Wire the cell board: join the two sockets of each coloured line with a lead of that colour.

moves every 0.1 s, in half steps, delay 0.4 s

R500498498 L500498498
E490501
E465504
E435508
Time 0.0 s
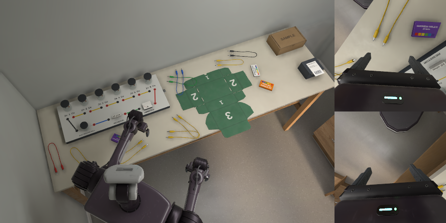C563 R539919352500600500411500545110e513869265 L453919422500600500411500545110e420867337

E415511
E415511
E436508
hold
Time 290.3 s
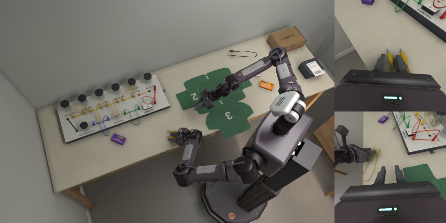C563 R540906458426564482476500597026e655827494 L502938420428564526534500594031e518853335

hold
hold
hold
hold
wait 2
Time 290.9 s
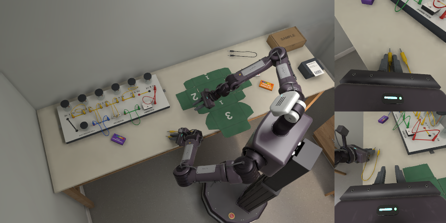C563 R540906458426564482476500597026e655827494 L502938420428564526534500594011e518853335

L500486497
L500470497
R502498496 L502442499
R498500491500504500500 L497420497
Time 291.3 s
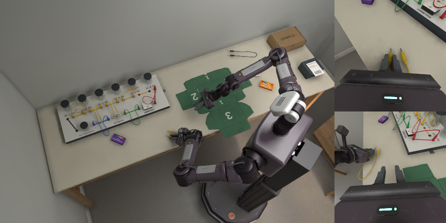C563 R540906458426564482476500597026e655827494 L502938420428564526534500594011e518853335

R485504469500518497500 L481420492502500499500
R470510442502532496500 L457436488502502499500
R456518417502542496500 L424454482503504497500
R446522402500548497500 L400466475505506496500
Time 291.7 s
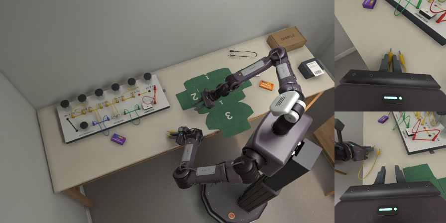C563 R540907458426564482477500597026e655827493 L502929420428564526534500594011e518853328

R443524395501552502500 L395470475505506496500
R448526398503550503500 L407472478504506499500
R462534418501542504500 L441480484503504500500
R476544445501532504500 L474488493
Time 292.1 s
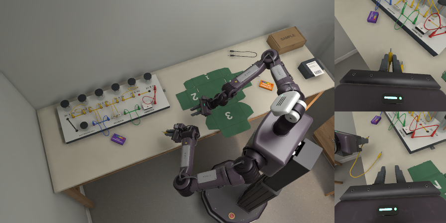C563 R532910444425567502502500600026e634835489 L489916417430565529536498593011e516847318

R491550474501518502500 L494492502500500500500
R501548494501506502500
R503534503
R501516502
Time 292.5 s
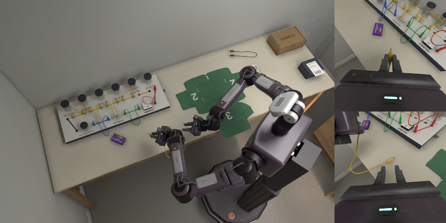C563 R522916425429565525534500594026e616850475 L472912413432566533539495592011e516842313

R503506497 L503500497
hold
hold
hold
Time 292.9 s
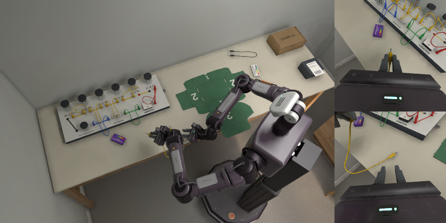C563 R520926422430564532541499591026e610854468 L471911414432566533540495592011e516842313

hold
hold
hold
R504498502 L504496502
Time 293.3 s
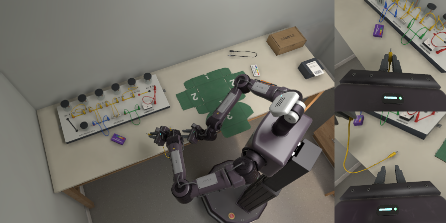C563 R520927422430564532541500591026e610854467 L471912413432566533539495592011e516842313

hold
hold
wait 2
R504498502 L504498502 B500501500
R507498505 L507498505 B500503500
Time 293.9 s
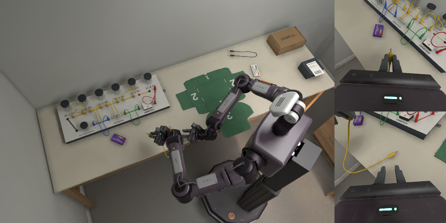C563 R520927422430564532541500591026e610854468 L471911414432566533539495592011e516842313

R509498508 L511498507 B500505500
R511498507 L511498507 B500506500
R512498508 L512498508 B501507500
R514498514 L514498511 B501508500
R514500517 L515498516 B501510500
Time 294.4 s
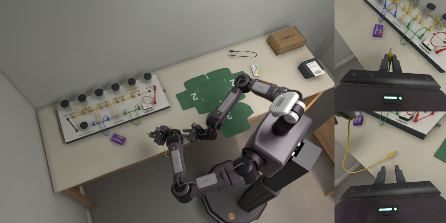C563 R521927422430564532541500591026e610853468 L471911414432566533539495592011e515842313

R517500517 L518498519 B501511500
R520498518 L520498518 B501512500
R520498518 L520498518 B500513500
R521498519 L521496519 B500514500
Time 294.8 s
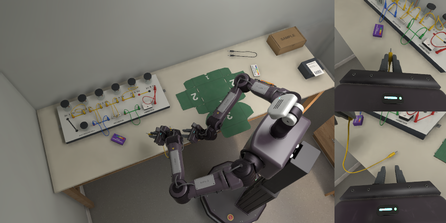C563 R520927422430564532541500591026e609852468 L471911414432566533539495592011e512844313

R524498519 L524498519 B501514500
R523498522 L523498522 B501515500
R523500525 L523498525 B501515500
R523500522 L525498524 B501516500
